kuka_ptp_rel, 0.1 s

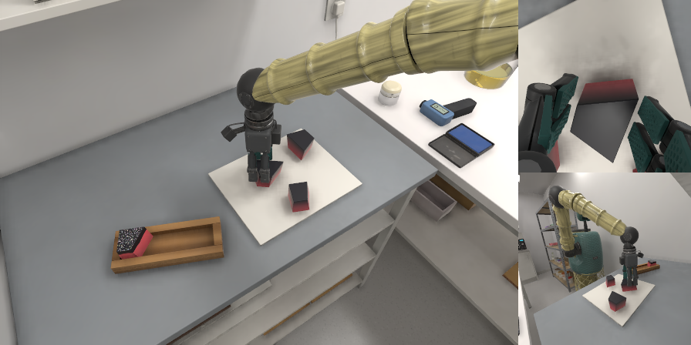R joints 140 10 26 95 -29 -55 -29, 777 -91 922, 0 -1 -100, 88 -48 0, 65. Torso joints 483. Camera 247 110 1568, 60 -22 -76, -37 -93 -2

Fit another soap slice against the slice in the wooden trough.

PTP_REL {A1 -0.35, A2 -0.17, A3 -0.11, A4 0.05, A5 -0.07, A6 0.45, A7 0.10}
GRIP(64.7)
